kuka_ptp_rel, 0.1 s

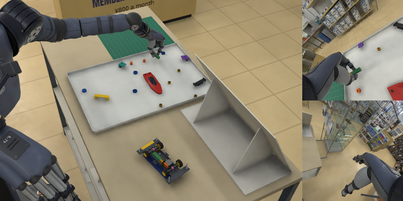R joints 112 52 -75 118 84 -97 65, 472 -188 468, 0 0 -100, 100 0 0, 96, tips 15 -12 123, 21 106 124, 4 106 125, -13 107 122, -28 104 102. L joints -31 45 47 79 37 -54 25, 262 762 43, 0 0 -100, -51 -86 0, 2, tips 15 -33 124, 17 -57 126, 6 -44 65, -10 -41 57, -21 -41 52. Torso joints 735. Base. Camera 789 -418 1010, -30 65 -70, 91 42 0

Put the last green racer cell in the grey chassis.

R: PTP_REL {A1 0.07, A2 -0.11, A3 0.01, A4 -0.04, A5 0.04, A6 -0.08, A7 0.06}
L: PTP_REL {A1 -0.34, A2 -0.70, A3 -1.16, A4 4.29, A5 -2.10, A6 -2.28, A7 3.66}
L: GRIP(0.0)
L: SET_middle({middle_x 0.0, middle_y -1.0, middle_z -0.7})
L: SET_ring({ring_x -0.9, ring_y -0.8, ring_z -0.6})
